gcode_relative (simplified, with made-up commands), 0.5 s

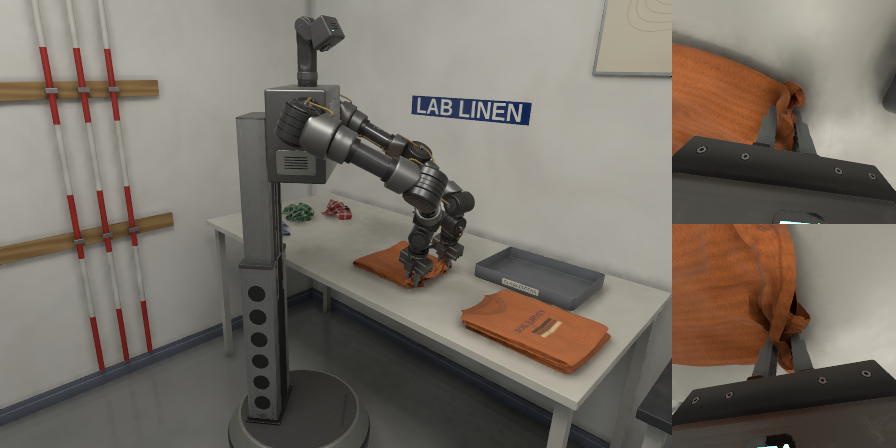R 410 14 20, -8 30 -95, 76 -60 -25, 19. L 534 166 20, -5 31 -95, 77 -60 -23, 19. Base. Camera 316 -1484 736, -11 94 -32, 99 12 1

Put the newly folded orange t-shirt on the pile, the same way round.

T1 G91 G1 X-3.9 Y2.6 Z1.1 A1.2 B1.3 C0.2 S6.9
T2 G91 G1 X-3.1 Y3.4 Z0.9 A2.1 B1.5 C0.3 S6.1
